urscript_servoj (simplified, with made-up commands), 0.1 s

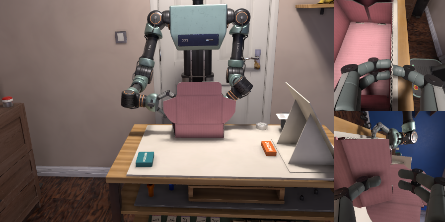R joints 17 13 68 94 -92 -95, 512 -111 144, 4 99 -15, 1 15 99, 29, tips 0 -23 129, 12 23 130, -12 23 131. L joints 5 -5 94 39 -96 5, 443 47 53, 0 -69 -72, -100 1 0, 0, tips 0 11 128, 12 -4 129, -12 -4 129. Torso joints 772. Base. Camera 1925 -33 592, -94 -8 -32, -8 100 -3
right: servoj([0.3015, 0.2274, 1.1840, 1.6396, -1.6071, -1.6512])
right: rq_move(196)
right: set_thumb([0.000, -0.023, 0.129])
right: set_index([0.012, 0.023, 0.130])
right: set_middle([-0.012, 0.023, 0.131])
left: servoj([0.0828, -0.0867, 1.6343, 0.6868, -1.6813, 0.0888])
left: rq_move(255)
left: set_thumb([0.000, 0.011, 0.128])
left: set_index([0.012, -0.004, 0.129])
left: set_middle([-0.012, -0.004, 0.129])
set_torso([0.772])
set_base([0.000, 0.000, 0.0000])

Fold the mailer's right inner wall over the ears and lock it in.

right: servoj([0.3333, 0.2189, 1.0379, 1.6359, -1.6200, -1.7674])
right: rq_move(193)
right: set_thumb([0.000, -0.024, 0.129])
left: servoj([0.0851, -0.0911, 1.6194, 0.6820, -1.6754, 0.0830])
left: set_thumb([0.000, -0.002, 0.120])
left: set_index([0.012, 0.006, 0.123])
left: set_middle([-0.012, 0.005, 0.123])
set_base([0.000, 0.000, -0.0001])
